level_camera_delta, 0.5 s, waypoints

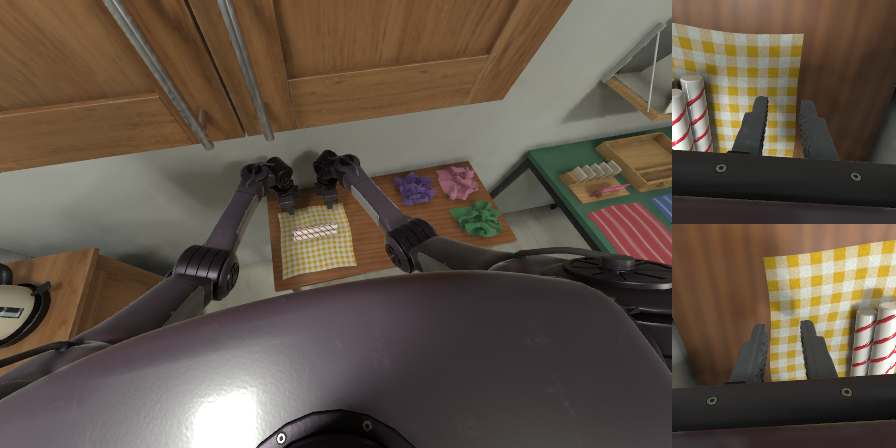R -27 723 458, 0 100 0, 21 0 -98, 28. L -169 725 432, 0 100 0, -20 0 98, 27. Base. Head -12 63. Camera 1529, 0 89 45, 100 0 0

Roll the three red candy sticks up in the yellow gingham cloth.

R500532501 L500530501 B500500500 E500500
